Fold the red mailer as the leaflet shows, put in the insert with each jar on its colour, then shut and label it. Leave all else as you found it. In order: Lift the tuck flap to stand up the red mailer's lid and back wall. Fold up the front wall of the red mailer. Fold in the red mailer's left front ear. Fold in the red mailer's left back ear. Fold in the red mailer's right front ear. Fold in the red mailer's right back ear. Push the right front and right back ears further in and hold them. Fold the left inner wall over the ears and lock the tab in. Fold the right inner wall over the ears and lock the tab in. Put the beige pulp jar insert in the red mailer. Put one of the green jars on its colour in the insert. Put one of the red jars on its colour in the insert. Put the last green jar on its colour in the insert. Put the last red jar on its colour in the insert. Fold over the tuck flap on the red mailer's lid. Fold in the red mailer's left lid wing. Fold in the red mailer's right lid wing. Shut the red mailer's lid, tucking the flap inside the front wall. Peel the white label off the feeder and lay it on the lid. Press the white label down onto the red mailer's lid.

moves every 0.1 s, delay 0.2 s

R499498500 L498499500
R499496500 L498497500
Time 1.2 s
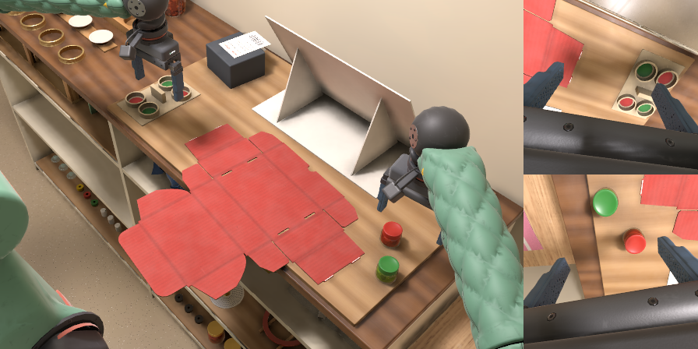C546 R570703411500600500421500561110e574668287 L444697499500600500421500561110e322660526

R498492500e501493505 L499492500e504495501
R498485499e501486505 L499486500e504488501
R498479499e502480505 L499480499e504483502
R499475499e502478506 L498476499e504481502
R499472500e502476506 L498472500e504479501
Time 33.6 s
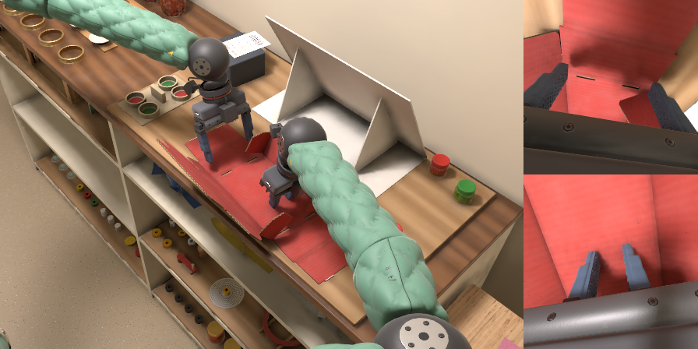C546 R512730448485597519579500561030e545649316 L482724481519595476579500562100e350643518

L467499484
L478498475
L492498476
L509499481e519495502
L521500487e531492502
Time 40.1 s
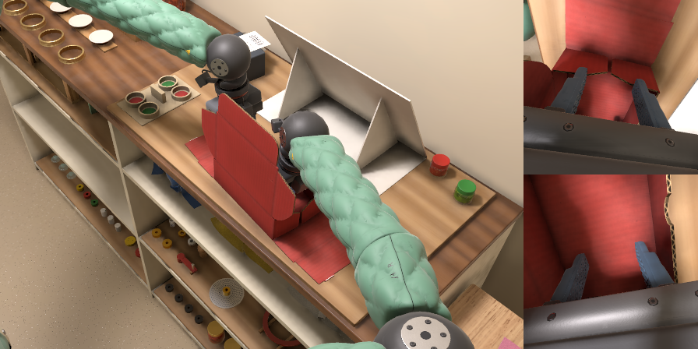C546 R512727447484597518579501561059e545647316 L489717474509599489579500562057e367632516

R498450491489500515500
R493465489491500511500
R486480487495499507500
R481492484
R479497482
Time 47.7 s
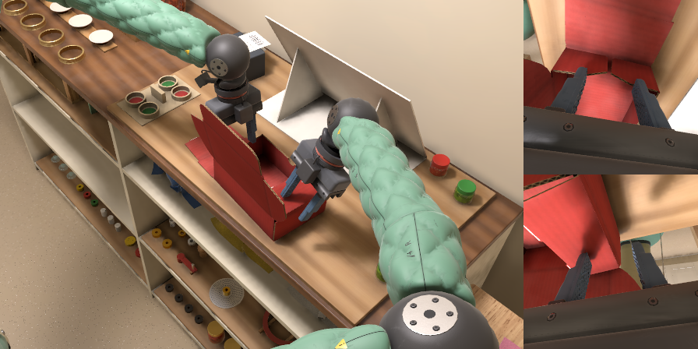C546 R517713429458590489555516418052e543630313 L489717474509599489579499562057e366633516

hold
hold
hold
R499506501495500503492
R497513503491499507486
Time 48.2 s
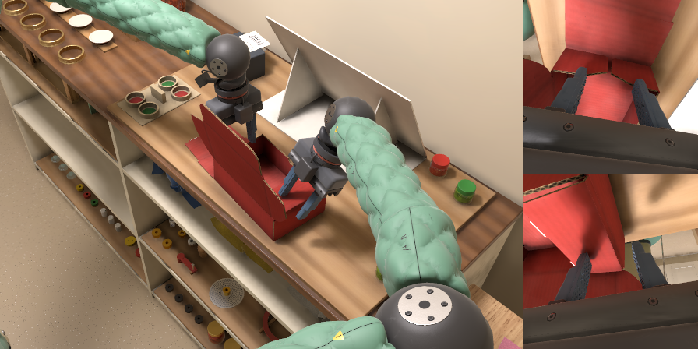C546 R517713430458590489555516418052e543630314 L489717474509599489579499562057e366633516

R496519503489497509500 L498509498
R498521501488497508500 L498508498
R499522499488497507500 L498506497
R499519497490497506500 L498505497
R500510497 L498503497
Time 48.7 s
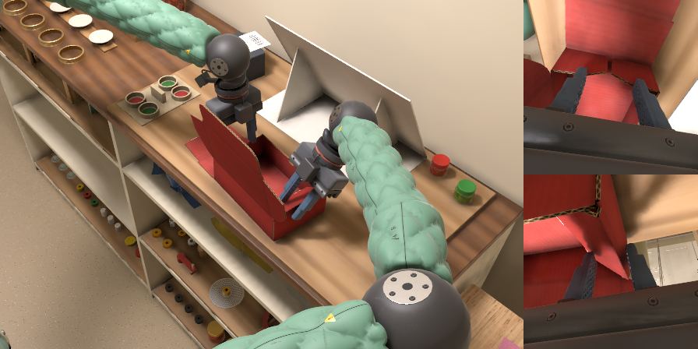C546 R516719432450583477556511418038e541638324 L489717474509599489579500562058e366633516

R500503497498499500487 L498501497
R501500495499499499500 L498500497
R501501494498499498482 L498499497
R501502495498498498500
R501503495498498498490
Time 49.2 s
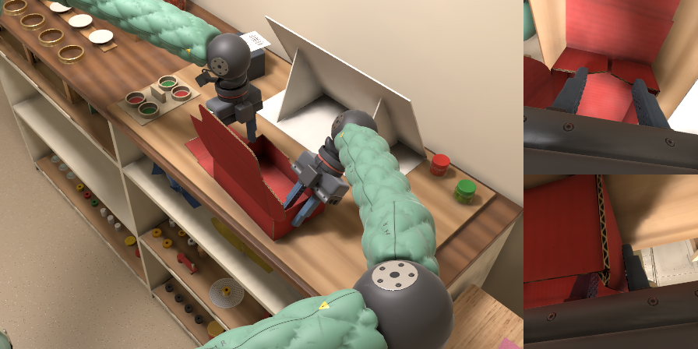C546 R516725432446576465559505419029e540643330 L489716474509599489579500562056e366633516

R502504494499498499490
R502504494499498499492
hold
R500504496
R500506497
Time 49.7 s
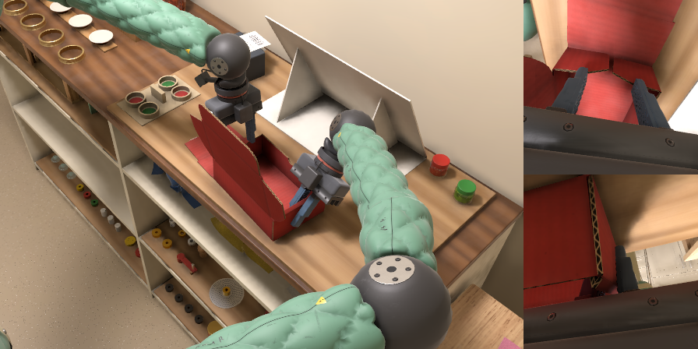C546 R517726430449576461562501421012e540642331 L489716474508599488579501562056e366633516

R500510497499500499496
R500513497499500499504
R500516497
R499517497
R499519496
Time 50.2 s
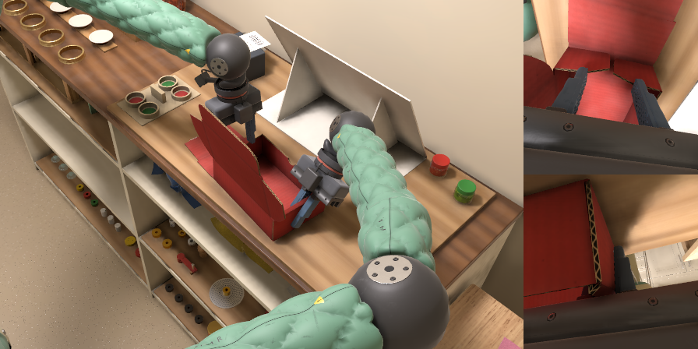C546 R517727430450577460562500421010e539643331 L489716474508599488579501562056e366633516

R498517496498500503500
L500498500e505498499
L500490501500502500500
R497514495 L499482502501505500500
L496485504502512499500
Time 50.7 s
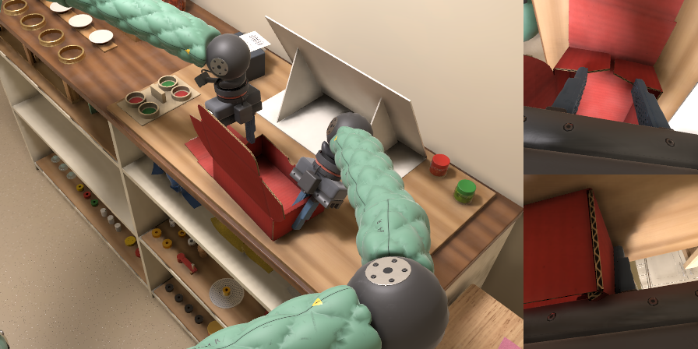C546 R518729430453580463562500422009e539642331 L489716474508599488579501562055e367632515

L493493507502519498504
L490500512503528498500
L487503515504535498500e491507502
L486505517505540497500e489507502
L486506517504540497506e490509502
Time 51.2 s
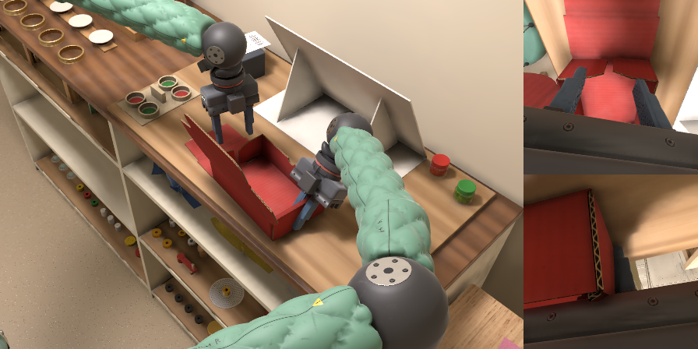C546 R518729430453580463562500422009e540642331 L487711477508599489590498543059e363632516

L486510518504540498500e488511503
L486512518504540498505e491510502
L486514517504540498500
L486516516504539498500
L488516514504534499500
